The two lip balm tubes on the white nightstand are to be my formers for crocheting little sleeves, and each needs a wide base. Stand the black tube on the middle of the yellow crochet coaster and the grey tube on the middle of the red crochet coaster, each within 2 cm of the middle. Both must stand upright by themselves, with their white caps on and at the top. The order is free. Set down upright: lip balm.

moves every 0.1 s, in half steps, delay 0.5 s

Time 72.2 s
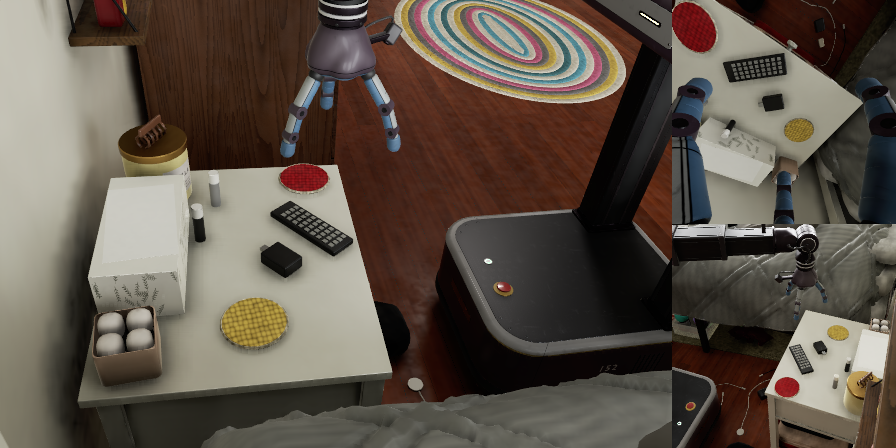C539 R503603430500600500516500401142t500418647i571541647m429541647e524541443

hold
R490500506500498500500t500506500i495497500m505497500
R473500517501494503500t500512500i490494500m510494500
R448500534500490504500t500511500i490494500m510494500
R424500550501484507500t500509499i491495499m509495499
R409500560501482507500t500506500i491495500m509495500
R403500564501480507500t500505500i490495500m510495500
R403500564501480507500t500506500i490494500m510494500
R403498564502480510500t500507500i490494500m510494500
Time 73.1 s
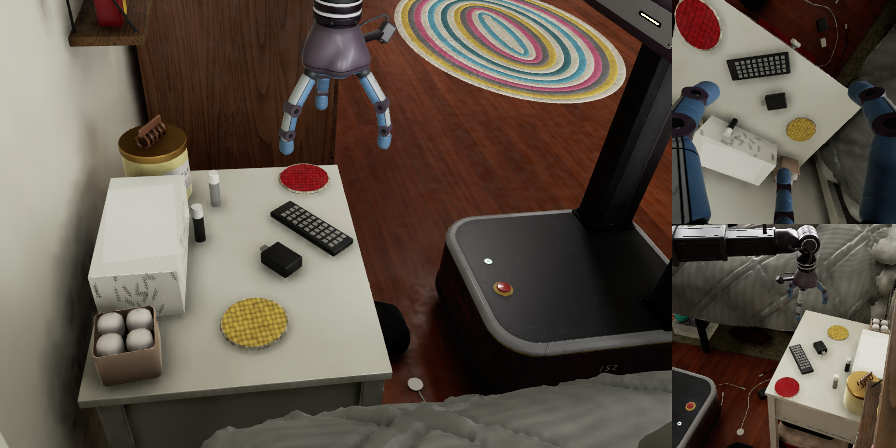C539 R499603433499600500519500402126t500429647i561535647m439535647e521541445

R403498564502480510500t500508500i490494500m510494500
R404498562502480510500t500508500i490494500m510494500
R407498559502482508500t500508500i490494500m510494500
R417498553503484506500t500508500i490494500m510494500
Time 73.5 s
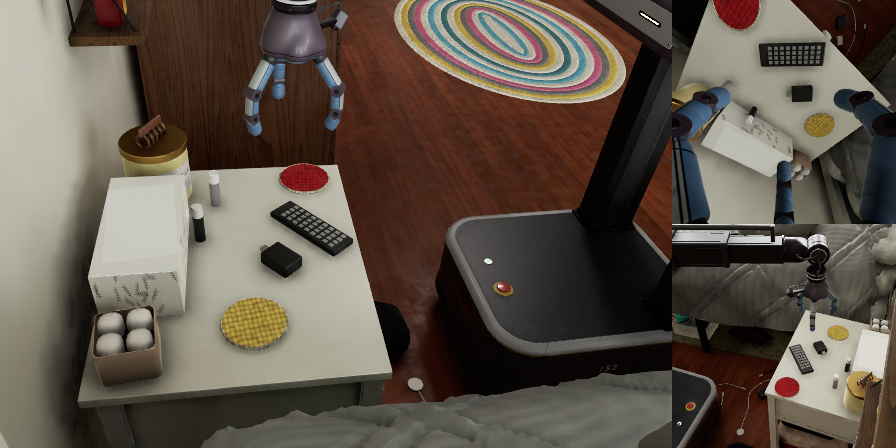C539 R482603444495600500530501405103t500437647i550529647m450529647e508541455

R434498542503486506500t500508500i489494500m511494500
R452498531502490505500t500511500i489494500m511494500
R472498519t500512500i494496500m506496500
R485500510t500512500i495497500m505497500
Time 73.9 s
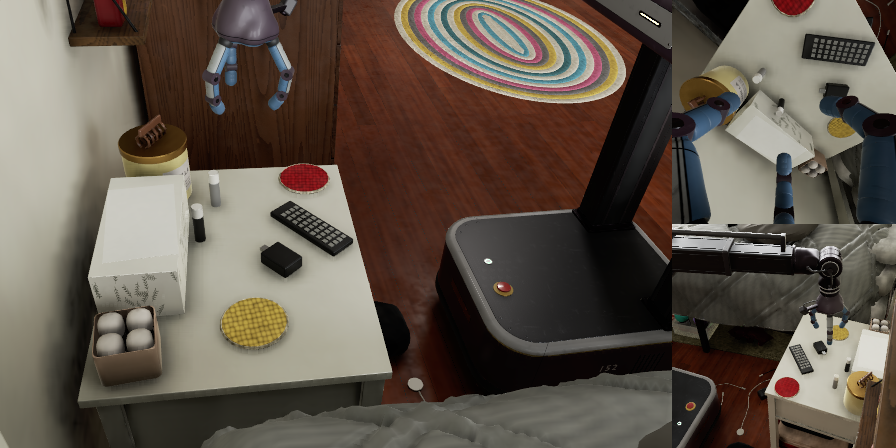C539 R464602455489599500542504409078t500447647i538522647m462522647e494541464

R496500503t500512500i497498500m503498500
Rt500503499i495497498m505497498
Rt500511496i484491493m516491493
Rt500505500i499500500m501500500
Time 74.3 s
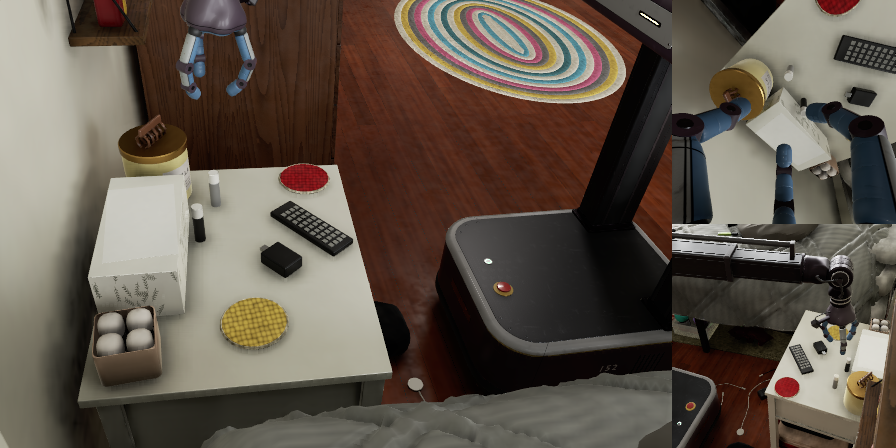C539 R454602461486599500548507412052t500460647i526515647m474515647e487541469

R500504500t500508499i493496498m507496498
R500514500t500514495i486492493m514492493e500514500
R500528500t500498501i506503502m494503502e500528500
R500544500e498540499
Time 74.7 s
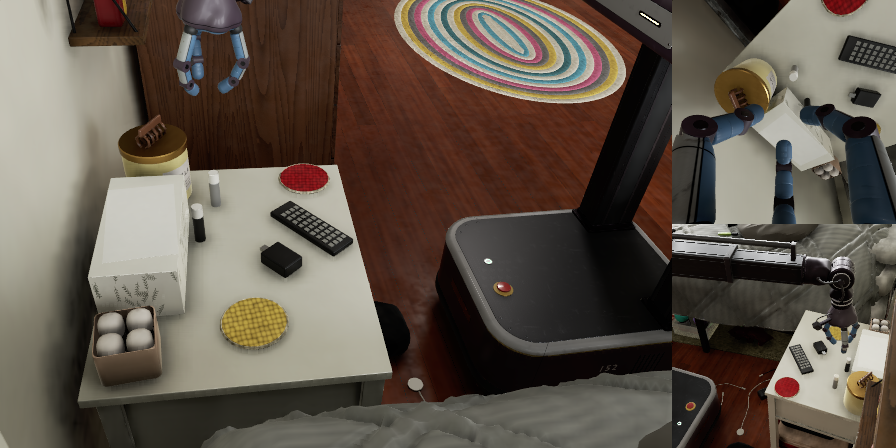C539 R454602462486599500548507412033t500470645i519511645m481511645e486541470

R500558500e498550499
R500568500e496554500
R500568500e496554500
R500566500e498554499
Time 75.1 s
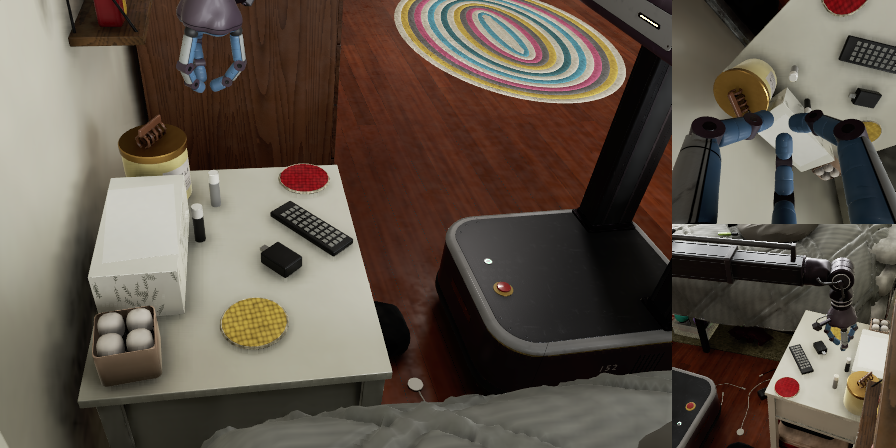C539 R454604462486599500548507412011t500482643i510506641m490506641e486543470

R500566500e498554499
R500566500e498554499
R500566500e498554499
R500566500e498554499
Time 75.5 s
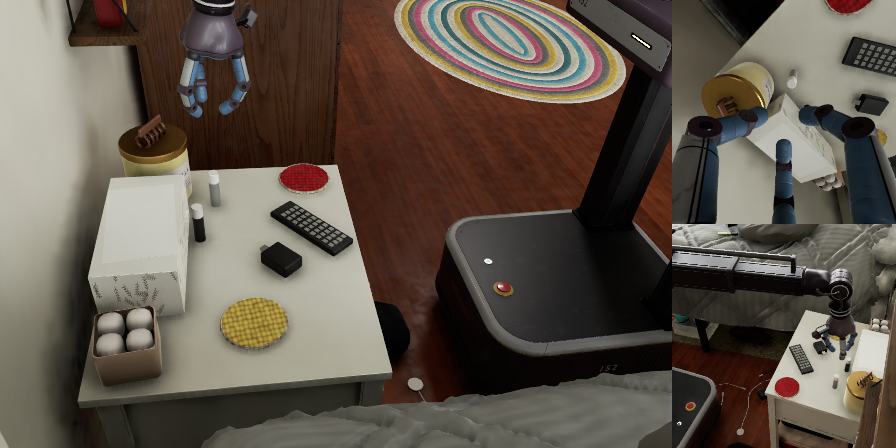C539 R454614462487599500548506412036t500473646i523513646m477513646e486553469

R500566500e500554500
R500564500e500554500
R500556500e503554499
R500544500e503544499
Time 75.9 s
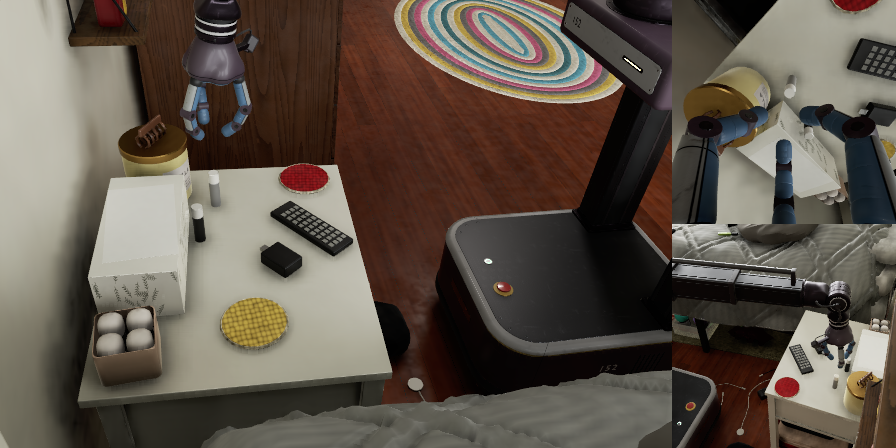C539 R454624462487599500548506412037t500473647i523513646m477513646e486563469

hold
R500508500
hold
hold
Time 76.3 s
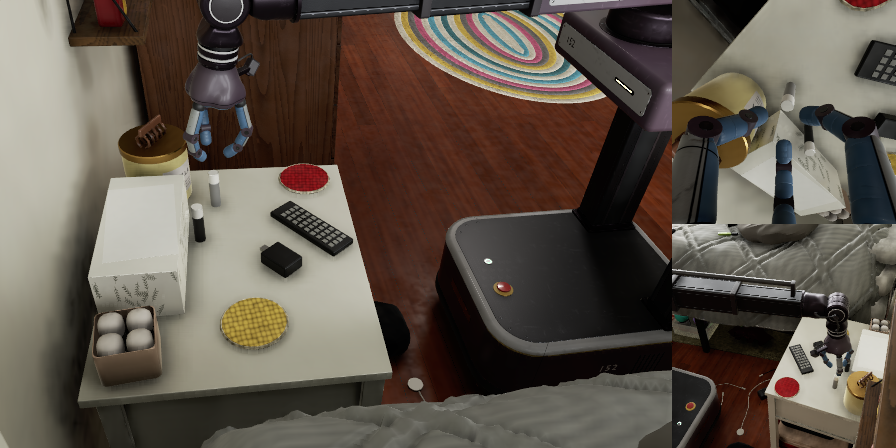C539 R454634462486599500548507412037t500473647i523513646m477513646e486573470

R500504500
R500516500e500516500
R500534500e500534500
R500550500e498546499
R500558500e498554499
R500554500e500554500
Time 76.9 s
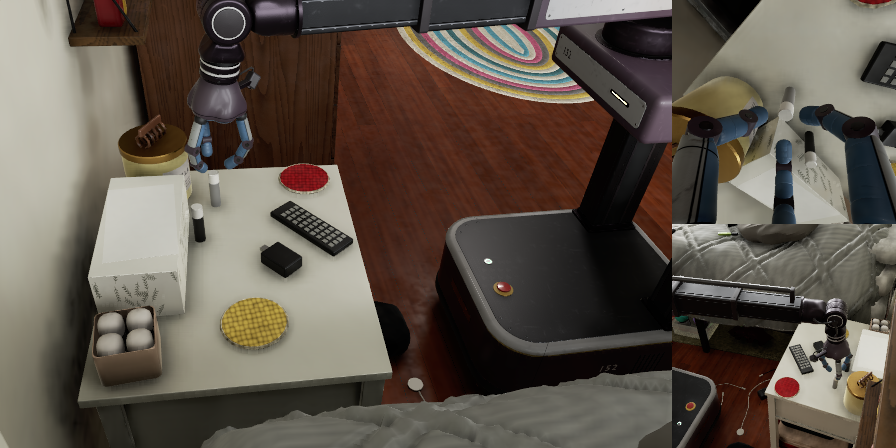C539 R454637462486599500548507412037t500473647i523513646m477513646e486576469

R500542500e500542500
hold
hold
hold
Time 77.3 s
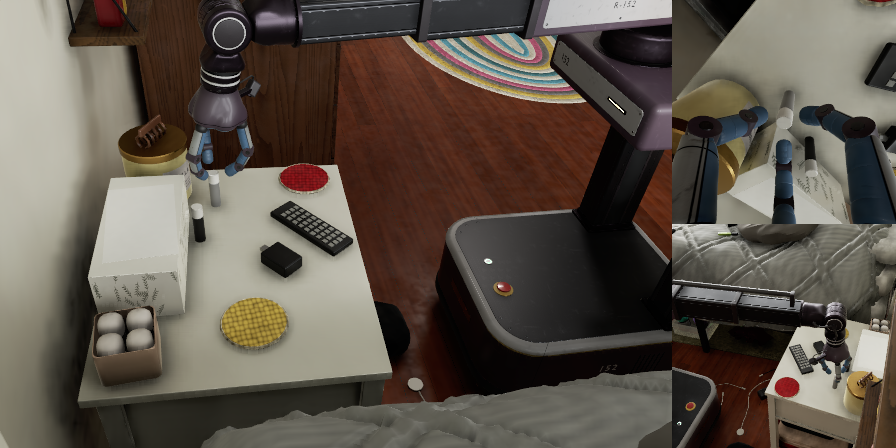C539 R454643462486599500548507412037t500473646i523513646m477513646e486584469

hold
hold
Rt500503500i497499500m503499500
Rt500509500i492496500m508496500
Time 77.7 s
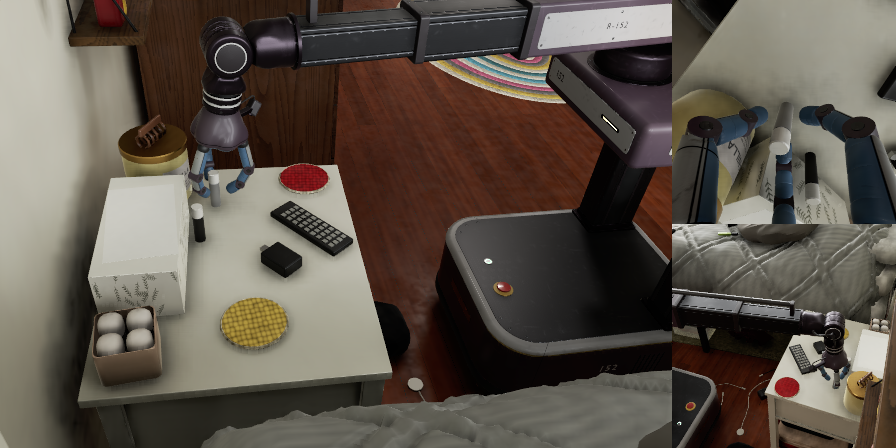C539 R454650462486599500548507412037t500473646i523513646m477513646e486589469

Rt500512500i490494500m510494500
Rt500503499i496498499m504497499
Rt500506497i491495496m509495496
Rt500501500i499500500m501500500
Rt500503500i497498499m503498499
Rt500506498i493496497m507496497
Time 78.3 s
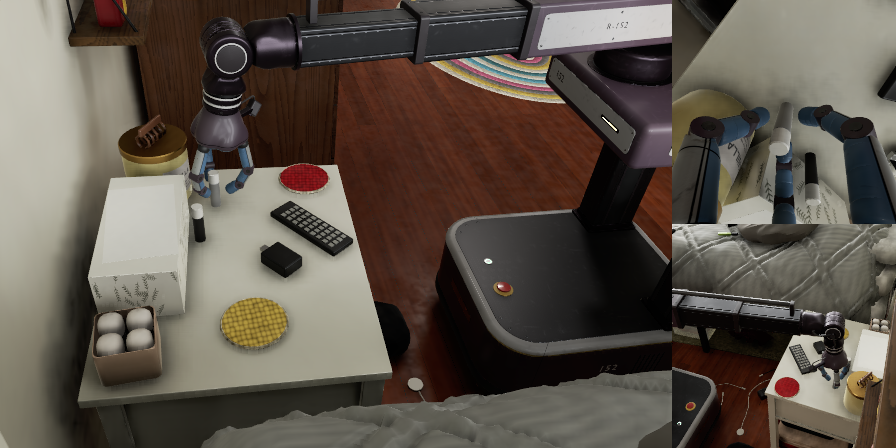C539 R454650462486599500548507412026t500479647i518511647m482511647e486589469

Rt500508497i490494495m510494495
hold
Rt500507497
hold
